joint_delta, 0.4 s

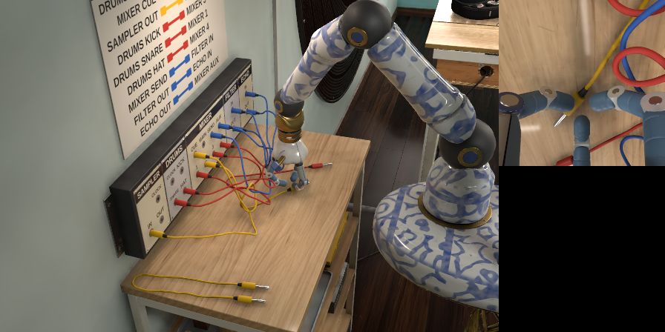R joints -11 36 -25 114 25 35 5, 474 -66 18, -1 0 -100, 82 -57 0, 20, tips 0 -17 133, 16 9 133, -16 9 132. Torso joints 582. Base. Camera 90 1079 896, 33 -76 -56, -93 -37 -5

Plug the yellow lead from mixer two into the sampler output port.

R497533519479515483507499i499500500m500500500 B500500500
